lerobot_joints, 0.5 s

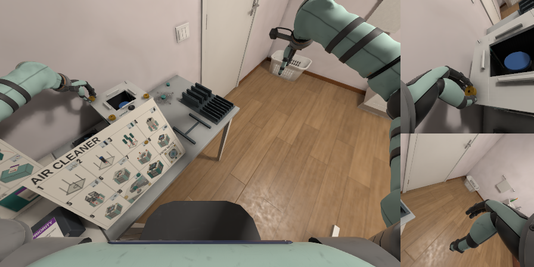R joints 79 59 -55 79 90 -108 99, 620 -320 326, -3 0 -100, 84 -54 -3, 69, tips 12 -2 104, 18 80 105, 3 80 105. L joints 53 72 -48 65 97 -58 20, 593 499 191, -1 0 -100, -100 -1 1, 17, tips 12 -25 104, 19 -56 105, 3 -55 105. Torso joints 306. Base. Head 0 52. Camera 103 2 620, 57 0 -82, 0 -100 0
{"right_j1.pos": 79.1, "right_j2.pos": 59.2, "right_j3.pos": -54.9, "right_j4.pos": 78.6, "right_j5.pos": 89.9, "right_j6.pos": -107.8, "right_j7.pos": 99.2, "right_grip.pos": 85, "right_thumb_x.pos": 12.1, "right_thumb_y.pos": -1.5, "right_thumb_z.pos": 104.0, "right_index_x.pos": 17.9, "right_index_y.pos": 79.7, "right_index_z.pos": 105.3, "right_middle_x.pos": 3.3, "right_middle_y.pos": 79.6, "right_middle_z.pos": 105.3, "left_j1.pos": 53.2, "left_j2.pos": 72.4, "left_j3.pos": -47.9, "left_j4.pos": 65.3, "left_j5.pos": 97.2, "left_j6.pos": -58.1, "left_j7.pos": 19.7, "left_grip.pos": 21, "left_thumb_x.pos": 11.9, "left_thumb_y.pos": -25.5, "left_thumb_z.pos": 103.6, "left_index_x.pos": 19.0, "left_index_y.pos": -55.6, "left_index_z.pos": 105.5, "left_middle_x.pos": 2.7, "left_middle_y.pos": -54.6, "left_middle_z.pos": 105.2, "t1.pos": 305.9, "forward.pos": 0.0, "left.pos": 0.0, "turn_left.pos": 0.0, "pan.pos": 0.0, "tilt.pos": 51.5}

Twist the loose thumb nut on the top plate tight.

{"right_j1.pos": 79.0, "right_j2.pos": 59.4, "right_j3.pos": -54.9, "right_j4.pos": 79.0, "right_j5.pos": 90.0, "right_j6.pos": -107.9, "right_j7.pos": 99.4, "right_grip.pos": 85, "right_thumb_x.pos": 12.2, "right_thumb_y.pos": -2.0, "right_thumb_z.pos": 104.2, "right_index_x.pos": 18.0, "right_index_y.pos": 80.4, "right_index_z.pos": 105.3, "right_middle_x.pos": 3.3, "right_middle_y.pos": 80.2, "right_middle_z.pos": 105.3, "left_j1.pos": 58.2, "left_j2.pos": 61.5, "left_j3.pos": -36.6, "left_j4.pos": 37.6, "left_j5.pos": 124.3, "left_j6.pos": -80.7, "left_j7.pos": -34.0, "left_grip.pos": 3, "left_thumb_x.pos": 16.0, "left_thumb_y.pos": -40.2, "left_thumb_z.pos": 98.7, "left_index_x.pos": 17.4, "left_index_y.pos": -40.8, "left_index_z.pos": 100.5, "left_middle_x.pos": 3.6, "left_middle_y.pos": -47.6, "left_middle_z.pos": 102.5, "t1.pos": 305.9, "forward.pos": 0.1, "left.pos": -0.1, "turn_left.pos": 0.0, "pan.pos": -0.1, "tilt.pos": 51.4}
